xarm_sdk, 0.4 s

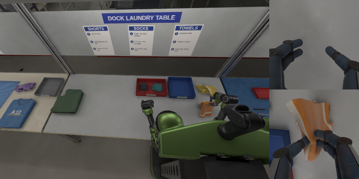R 448 -285 188, 6 1 -100, -98 -17 -6, 5, tips 0 -14 145, 12 9 146, -12 9 146. L 395 301 89, 0 0 -100, 87 -49 0, 47, tips 0 33 146, 12 -32 147, -12 -31 147. Base. Camera -129 355 1248, 55 8 -83, 7 -100 -5
right.set_servo_cartesian([447.8, -284.5, 187.9, -176.6, -0.1, -80.3])
right.set_gripper_position(34)
right.move_thumb(0.0, -13.6, 145.2)
right.move_index(11.5, 8.5, 146.1)
right.move_middle(-11.5, 8.6, 146.0)
left.set_servo_cartesian([395.3, 300.8, 89.3, -179.9, 0.0, 60.5])
left.set_gripper_position(319)
left.move_thumb(0.0, 32.7, 145.6)
left.move_index(11.5, -31.8, 146.7)
left.move_middle(-11.5, -31.4, 146.6)
base.move(0.0, 0.0, 0.0)

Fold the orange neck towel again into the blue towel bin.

right.set_servo_cartesian([487.5, -228.3, 242.9, -173.2, 0.2, -69.0])
right.set_gripper_position(0)
right.move_thumb(0.0, 11.3, 132.2)
right.move_index(11.5, -10.2, 137.2)
right.move_middle(-11.5, -9.8, 137.1)
left.set_servo_cartesian([395.2, 300.9, 89.2, -179.9, 0.0, 60.5])
left.set_gripper_position(320)
left.move_thumb(0.0, 32.5, 145.6)
left.move_index(11.5, -31.9, 146.6)
left.move_middle(-11.5, -31.3, 146.6)
base.move(0.0, 0.1, 0.0)
